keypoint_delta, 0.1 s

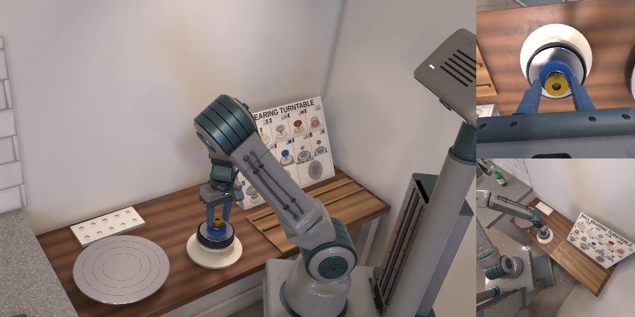R 40 944 1139, 0 100 1, -82 0 -57, 42. Base. Camera 1060, 6 54 84, 99 -10 0

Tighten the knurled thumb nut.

R500500500499500499500500499 B500500500
